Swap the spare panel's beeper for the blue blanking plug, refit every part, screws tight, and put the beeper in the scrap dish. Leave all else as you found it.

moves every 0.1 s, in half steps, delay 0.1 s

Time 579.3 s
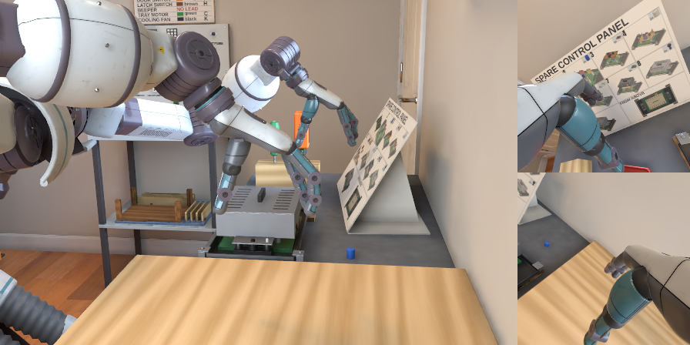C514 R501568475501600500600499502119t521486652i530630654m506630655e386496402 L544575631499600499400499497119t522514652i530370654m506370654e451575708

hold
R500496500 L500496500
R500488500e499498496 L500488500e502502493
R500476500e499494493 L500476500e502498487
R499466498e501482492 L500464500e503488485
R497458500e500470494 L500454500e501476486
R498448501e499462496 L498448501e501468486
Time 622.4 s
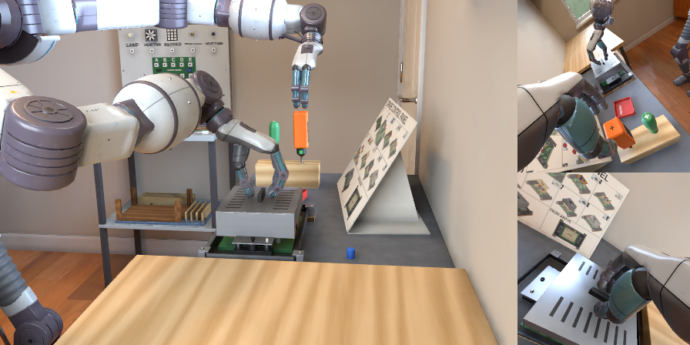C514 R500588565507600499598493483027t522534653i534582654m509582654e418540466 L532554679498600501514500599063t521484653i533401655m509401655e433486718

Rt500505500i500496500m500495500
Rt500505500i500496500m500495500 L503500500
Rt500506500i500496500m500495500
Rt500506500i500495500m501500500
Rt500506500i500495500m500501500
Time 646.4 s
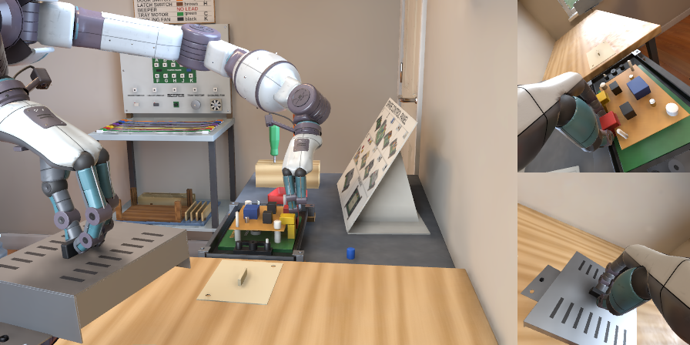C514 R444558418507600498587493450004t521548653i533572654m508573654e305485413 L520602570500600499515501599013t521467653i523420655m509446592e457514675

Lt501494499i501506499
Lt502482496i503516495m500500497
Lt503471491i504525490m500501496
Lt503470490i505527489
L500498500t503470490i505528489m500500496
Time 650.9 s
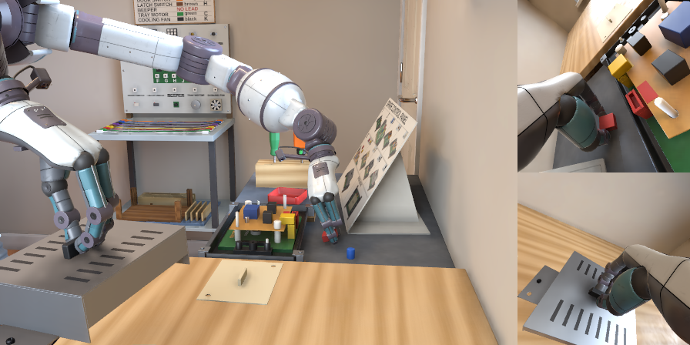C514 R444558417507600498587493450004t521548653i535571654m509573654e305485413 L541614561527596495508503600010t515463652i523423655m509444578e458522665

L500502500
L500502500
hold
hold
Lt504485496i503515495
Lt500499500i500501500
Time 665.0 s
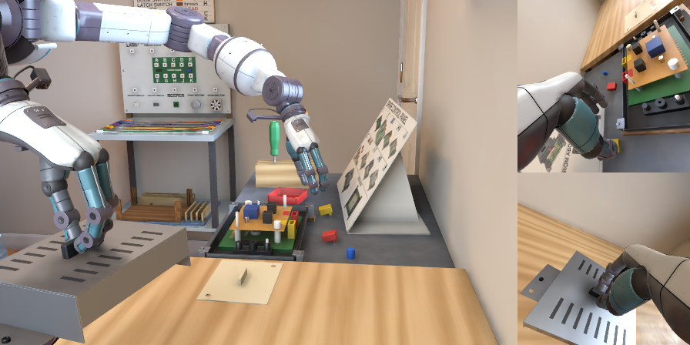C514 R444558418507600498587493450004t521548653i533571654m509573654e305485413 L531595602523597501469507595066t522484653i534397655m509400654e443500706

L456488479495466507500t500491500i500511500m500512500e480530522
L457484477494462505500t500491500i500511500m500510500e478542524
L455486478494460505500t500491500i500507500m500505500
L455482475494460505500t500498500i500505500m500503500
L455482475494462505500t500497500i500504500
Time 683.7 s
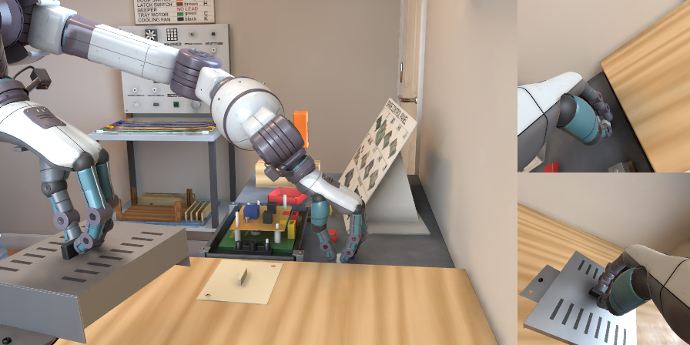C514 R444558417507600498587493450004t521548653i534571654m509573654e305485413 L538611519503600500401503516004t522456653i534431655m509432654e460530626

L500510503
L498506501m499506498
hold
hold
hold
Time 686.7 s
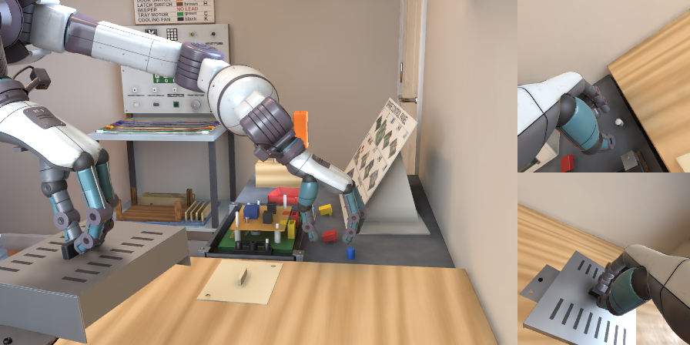C514 R444558417507600498587493450004t521548653i534571654m509573654e305485413 L533599525505600499401505516044t522474653i534410655m509410654e462524637

L425470582501500504500e492484599
L424472580502500506500e488484597
L425468579e484482592
L424470580502500506500e481484589
L425470582e477482590
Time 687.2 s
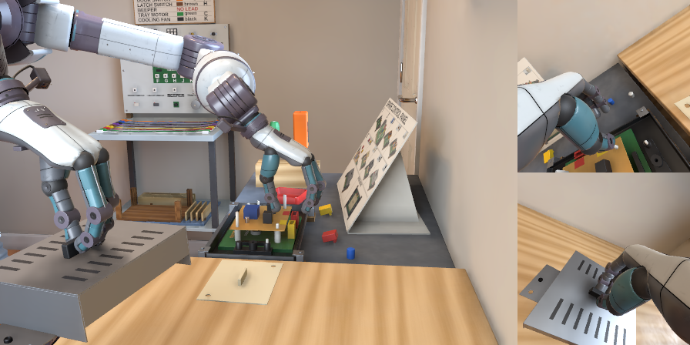C514 R444558417507600498587493450004t521548653i534571654m509573654e305485413 L514590545504600499401504516044t522474653i534410655m509410654e459521663

L425472579502500506500e475482584
L435486571e474488574
L446504557501500504500e477498559
L467524536501500504500e483508535
L486530517e490512513
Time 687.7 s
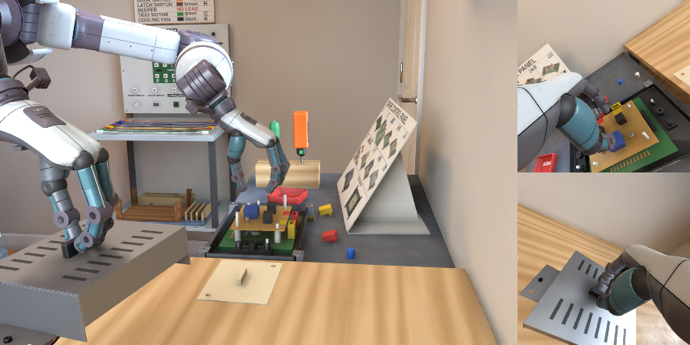C514 R444558418507600498587493450004t521548653i534571654m509573654e305485413 L497585564502600500401502516044t522474653i534410655m509410654e453518683

L495524504
hold
hold
Rt506529488
L500502500
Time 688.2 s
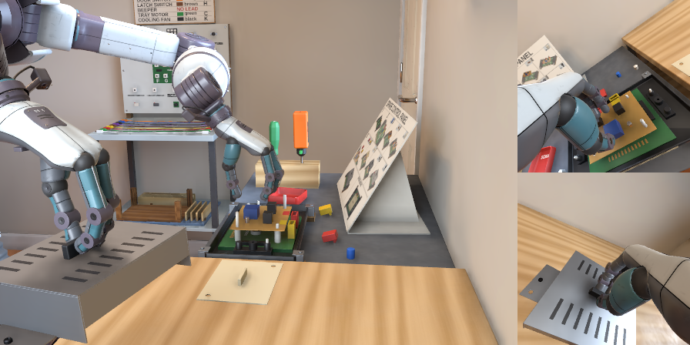C514 R444558417507600498587493450004t521548653i534571654m509573654e305485413 L495590566500600500401500516044t522474653i534410655m509410654e452520685

L501510502
L501520502498498501500
L501534502
L500540500
L498538501e499514496
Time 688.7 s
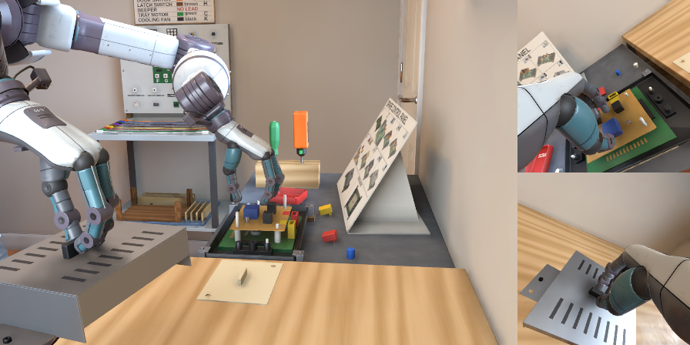C514 R444558417507600498587493450004t522548653i534572654m509573654e305485413 L495593566500600500401500515044t522474653i534410655m509410654e451522685

L500526500
L500514500
hold
hold
hold
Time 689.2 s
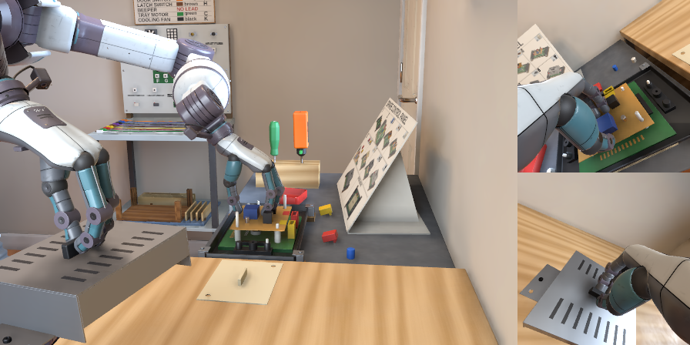C514 R444558417507600498587493450004t522548653i534572654m509573654e305485413 L495600566500600500401500515044t522474653i534410655m509410654e451524684

Lt500497500i500505500m500503500
Lt500495500i500506500m500505500
Li500506500
Lt500495500i500506500m500505500
Lt500495500i500506500m500505500
Lt500495500i500506500m500505500
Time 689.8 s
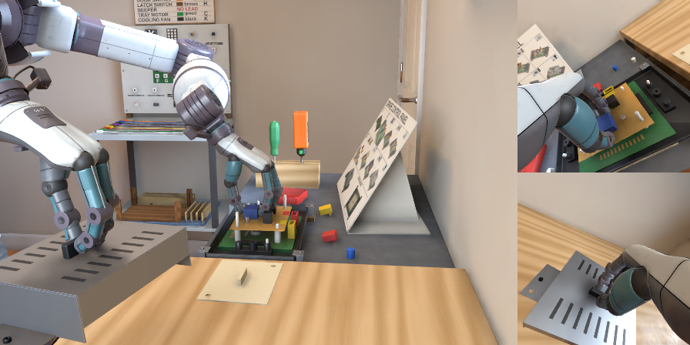C514 R444558417507600498587493450004t522548653i534572654m509573654e305485413 L495600566500600500401500515033t522469654i534417655m509415654e451524684

Lt500500499i500501500m500505500
Lt500498499i500503499m500501500
Lt501487497i499508498m500504498
Lt502476494i498513496m500509496
Lt503469490i497517494m499513494
hold
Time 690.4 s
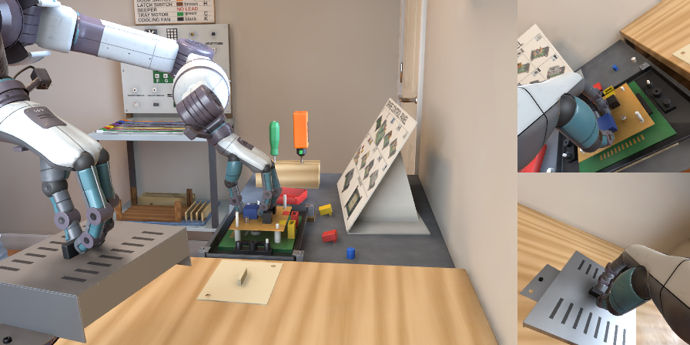C514 R444558417507600498587493450004t522548653i534572654m509573654e305485413 L495600566500600500401500515027t522467653i534420655m509419654e451524684

L500496500i498517495m499513495
L500490500
L500482500
L500474500
L500468500
L501464502
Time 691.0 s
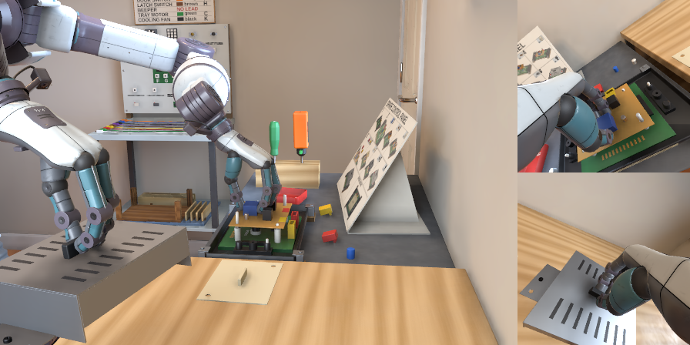C514 R444558417507600498587493450004t522548653i534572654m509573654e305485413 L495597566499600499401500515026t522466653i534420655m509419654e451523685

L500466500
L498470501e504480502
L498478501
hold
Ri496484493
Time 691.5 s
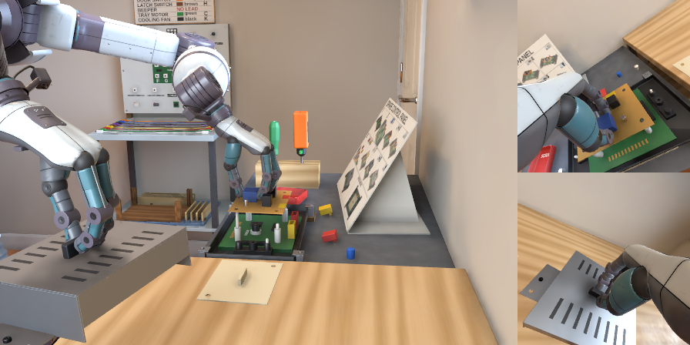C514 R444558417507600498587493450004t522548653i534572654m509573654e305485413 L495589566500600499401500515026t522466653i534420655m509419654e452519685

hold
hold
L500498500
hold
L500490500
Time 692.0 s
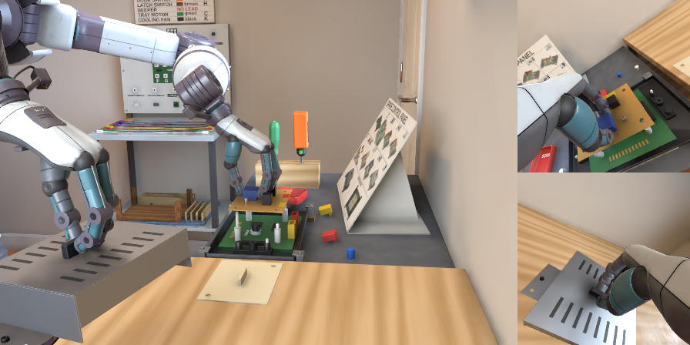C514 R444558417507600498587493450004t522548653i533572654m509573654e305485413 L495589566499600499401500515026t522466653i534420655m509419654e452519685

L502474499
L514460488
L534456469
L556466445e529480441
L574480427e533486422
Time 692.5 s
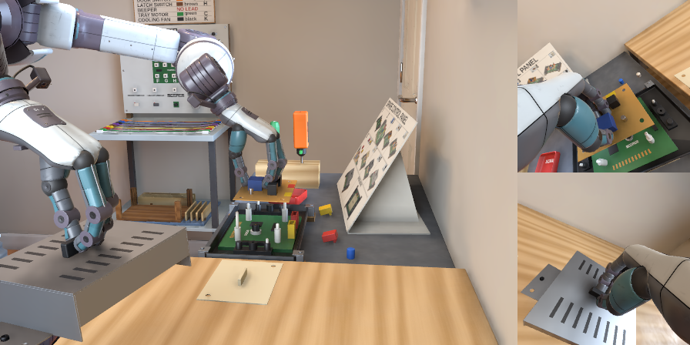C514 R444557418507600498587493450004t522548653i533572654m509573654e305485413 L499581562499600499401500515026t521466653i534420655m509419654e454517683

L586496422500500497500e533496412
L590504424e527502411
L592508432e523504415
L598510443e516504420
L604524459e512510427
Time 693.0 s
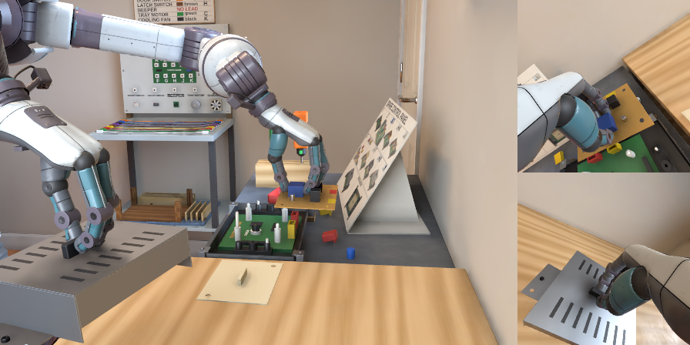C514 R444558417507600498587493450004t522548653i533572654m509573654e305485413 L522581543499600500401499515026t521466653i534420655m509419654e461515661

L609530473e508512435
L609540489499498496500e503516442
L608546500498498494500e502520446
L607546509e499520449
L605550516e497522444
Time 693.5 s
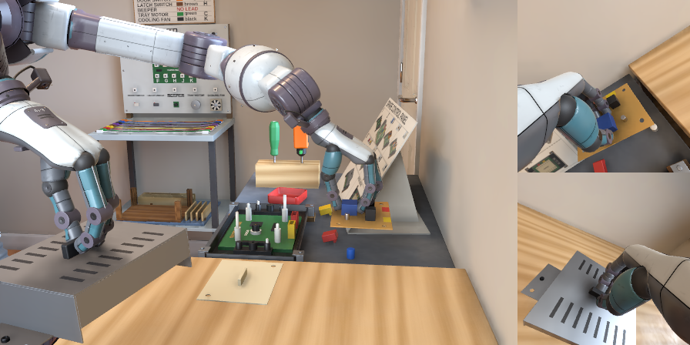C514 R444558417507600498587493450004t522548653i533572654m509573654e305485413 L549590539500600500401500514026t521466653i534420655m509419654e463518643

L601556520e495526436
L595564519499500496500e491530424
L573570514e486534425
L541572508e485534442
L515560503t504471491i497518494e487530466
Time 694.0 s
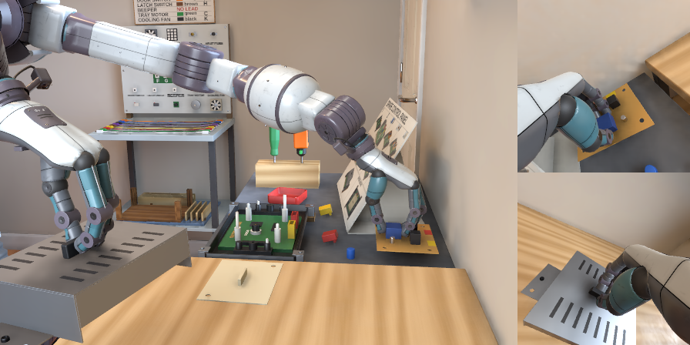C514 R444558417507600498587493450004t522548653i533572654m509573654e305485413 L571606542500600499401500514026t521466653i535420655m509419654e461524625

L504538502e493520485
L500518503e497510497
Le498504501
hold
hold
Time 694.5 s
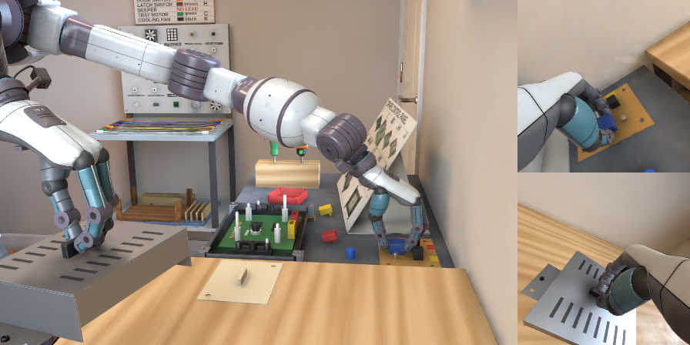C514 R444557418507600498587493450004t522548653i533572654m509573654e305485413 L572613543502600499401502514026t522466653i534420655m509419654e460529620

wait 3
Lt502485497i498509498m500507498
Lt499500500i500501500m500501500
Lt500501500i500499500m500499500
Rt505529487m499488494
Lt500500499i500499500m500499500
Li500499500m500499500
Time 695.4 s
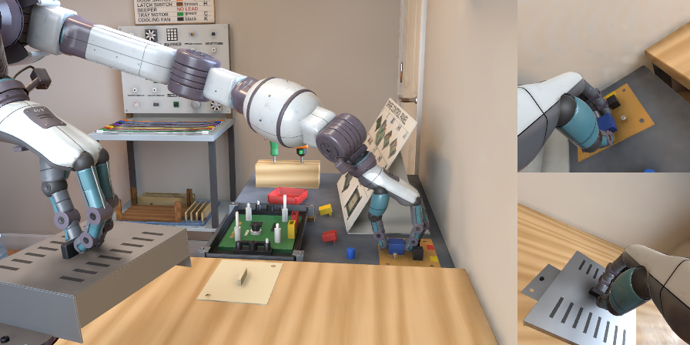C514 R444558417507600498587493450004t522548653i533572654m509573654e305485413 L572613543502600499401502514030t521468653i534418655m509417655e460529620

Lt500504500i500495500m500495500
Lt500508500i500490499m500490499
Li499492499m500492499
Lt500503500i499496499m500496500
hold
Lm500501500
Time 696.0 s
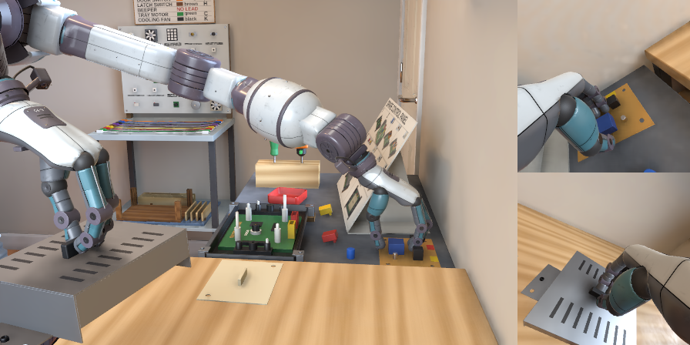C514 R444558417507600498587493450004t521548653i533572654m509573654e305485413 L572613543502600499401502514045t521475653i533410654m509409654e460529620

Lm500501500
hold
L500492500
L500478500
L498456501
L491440502
L470438507
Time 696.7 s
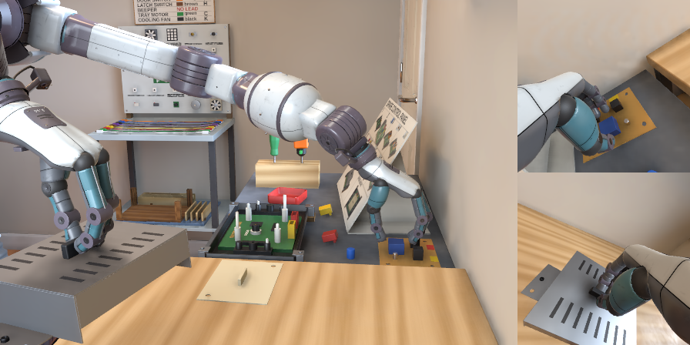C514 R444558417507600498587493450004t521548653i533572654m509573654e305485413 L572607543502600499401502514045t521474653i533410654m509409654e460527622

L438448516500500500500e511474596
L410464524e505480614
L396478528500502500500e497488610
L390486528e490496600
L389486526e488496588
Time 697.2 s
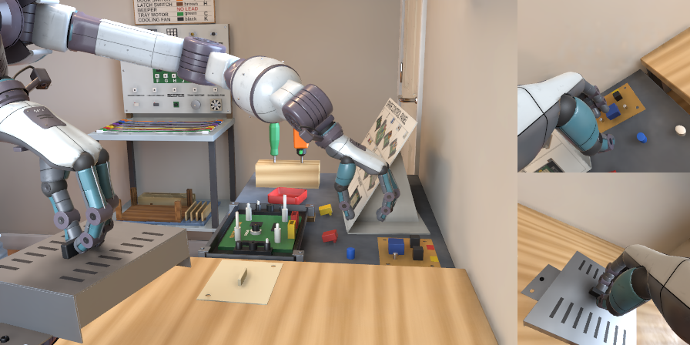C514 R444558418507600498587493450004t521548653i533572654m509573654e305485413 L553597547504600499401505515044t521474653i533410654m509409654e462522645

L387490525500500503500e486500580
L389490526e486500573
L389488526501502502500e483498567
L389488526e482498560
L389486526e483498554
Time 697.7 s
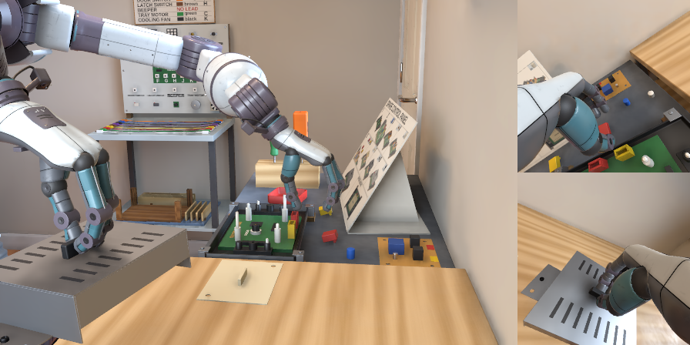C514 R444558417507600498587493450004t521548653i533572654m509573654e305485413 L525593554506600499401506515044t521474653i533410654m509409654e458521666

L389488526501500502500e483500551
L396498525e484504543
Rt504529488 L410510521e483510533
L434526514e487516519
L462536508e491518508
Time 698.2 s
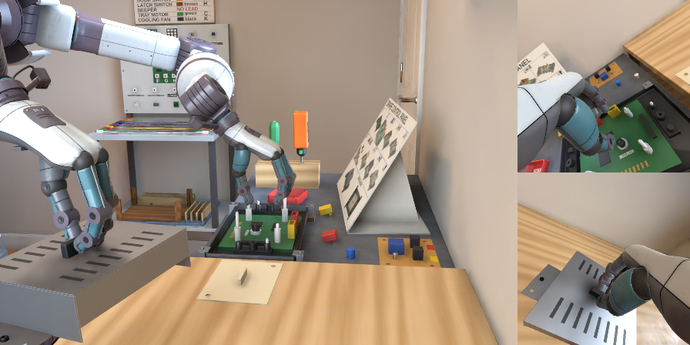C514 R444557418507600498587493450004t521548653i533572654m509573654e305485413 L500592560506600499401506515044t521474653i533410654m509409654e454522679

L487534503
hold
hold
L498500501
hold
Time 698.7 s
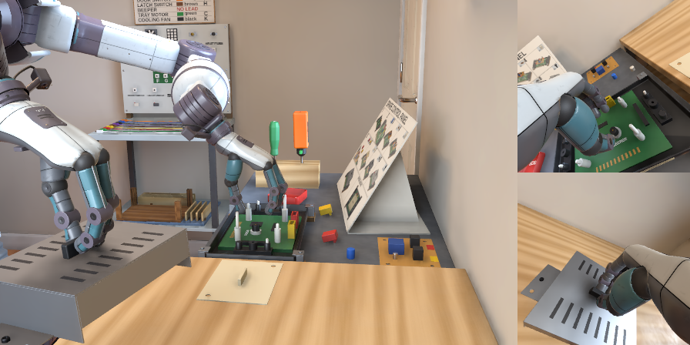C514 R444558417507600498587493450004t521548653i533572654m509573654e305485413 L497597561505600499401505515044t521474653i533410654m509409654e452525680

hold
hold
L500510500t500499500i500501500m500501500
L498522501t500496500i500504500m500504500
L498536501500502500500
L498542501t500496500i500504500m500504500
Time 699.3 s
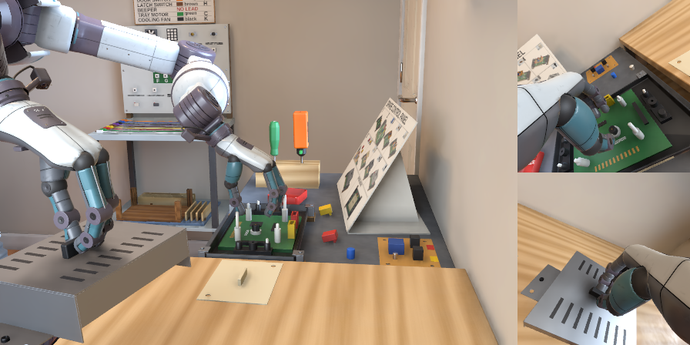C514 R444558417507600498587493450004t521548653i533572654m509573654e305485413 L497599561505600499401505516042t521473653i533411654m509411654e452526680

L500540500t500497500i500504500m500504500e497516497
L498530501t500497500i500504500m500504500
L500514500t500501500i500499500m499500500
L500504500t500493499i500502500m500503499
Lt500500501i500501500m500501500
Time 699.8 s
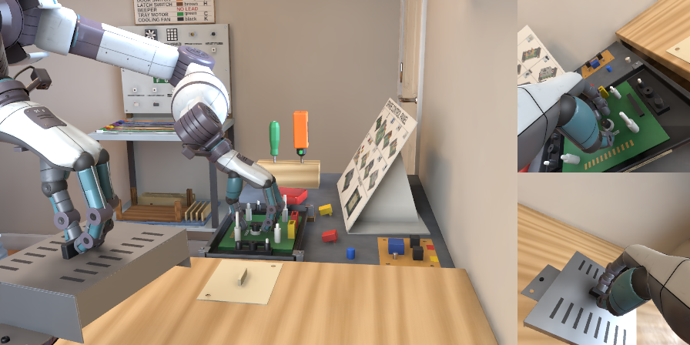C514 R444558417507600498587493450004t521548653i533572654m509573654e305485413 L496608561505600499401505516032t521469653i533416654m509416654e451530679

Lt500497500i500501500m500501500
Lt500501501
Lt500497500i500503500m500503500
Lt500495500i500504500m500504500
Lt500494499
Lt500495500i500504500m500504500
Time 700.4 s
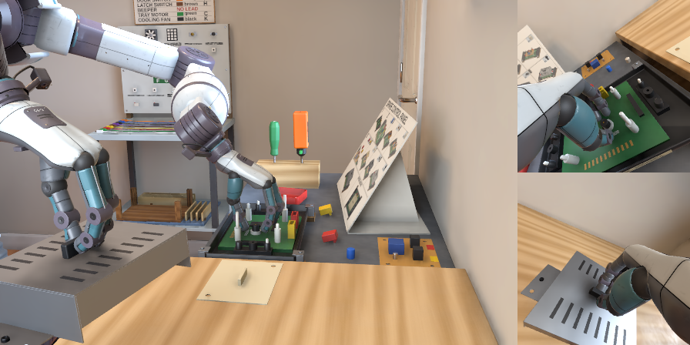C514 R444558417507600498587493450004t521548653i533572654m509573654e305485413 L496608561505600499401505516025t522465653i533419654m509419654e451530679

Lt500496500i500504500m500504500
Li500504500m500504500
Lt500496500i500504500m500504500
Lt500496500i500504500m500504500
Lt500496500i500504500m500504500
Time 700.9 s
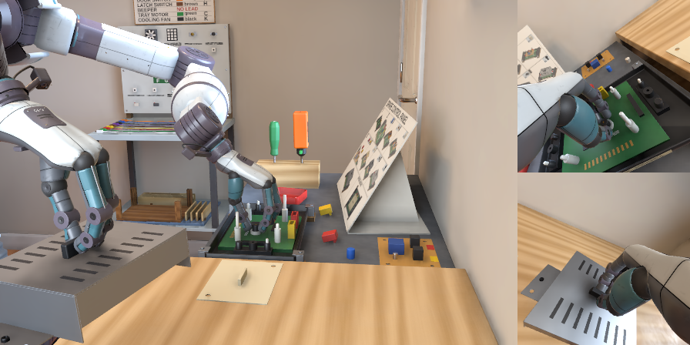C514 R444558417507600498587493450004t521548653i533572654m509573654e305485413 L496608561505600499401505516013t522459653i533425654m509425654e451530679

Lt500501500i500505500m500504500
Lt500497499i500501500m500500499
Lt500492498i500502499m500502499
Lt501487496i499503498m500503498
Lt501487496i499504498m500504498
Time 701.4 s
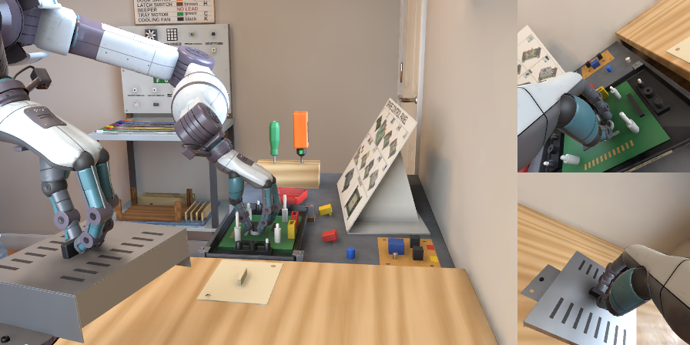C514 R444558418507600498587493450004t521548653i533572654m509573654e305485413 L496608561505600499401505516010t521458653i534427655m509428654e451530679

L500496500i499506498m500506498
L500492500
L500486500
L500482500t502490497
L500476500
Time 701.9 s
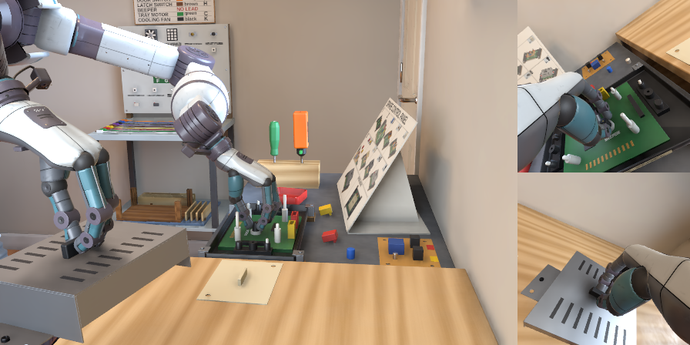C514 R444558417507600498587493450004t521548653i533572654m509573654e305485413 L496606561505600499401505516006t521455653i534427654m509429654e451530679

L500474500
L498482501
hold
hold
hold
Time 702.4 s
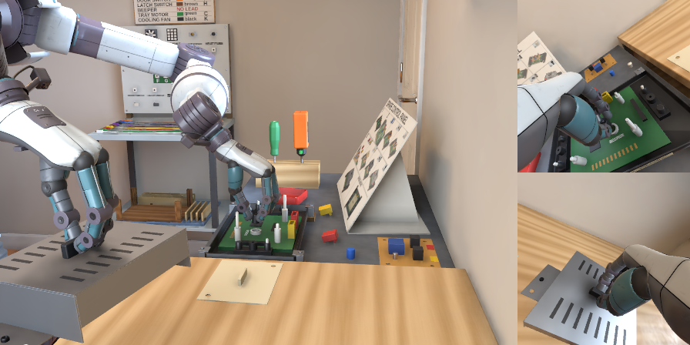C514 R444558417507600498587493450004t521548653i533572654m509573654e305485413 L496602561505600499401505516006t522455653i534427654m509429654e452528680

L501484502e503486500
L503466503e505476506
L510440518e501464520
L515432537e495460538
L532438565e484456558
L541464589e473466573
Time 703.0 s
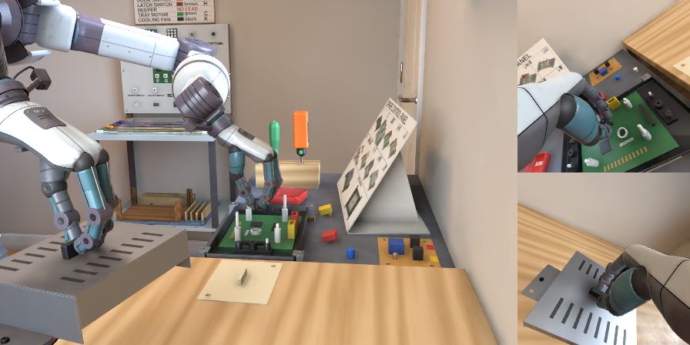C514 R444558417507600498587493450004t521548653i533572654m509573654e305485413 L498591564505600499402505516006t522455653i534427654m509429654e452521684

L547486599e464474578
L549496600e460478573
L549500600e459480569
L550502602e458482565
L549506600e460484558
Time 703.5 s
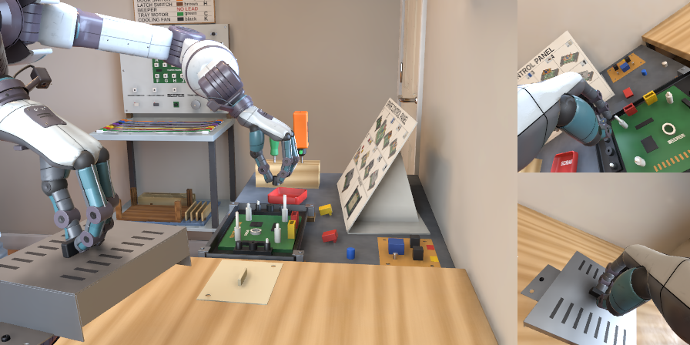C514 R444557418507600498587493450004t521548653i533572654m509573654e305485413 L510586588505600499401505516006t522455653i534427654m509429654e443514702

L549510598e462486551
L544536592e466500540
L538560578e474512528
L528582555500498500500
L517598533
